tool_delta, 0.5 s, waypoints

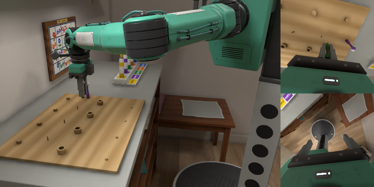R 311 90 1350, 0 100 0, 53 0 85, 110. L -214 354 876, 0 100 0, 18 0 98, 12. Base. Camera 426, 1 38 93, 100 -2 0

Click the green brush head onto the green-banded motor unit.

R500500500500500500500 L408656456500500499488 B500500500
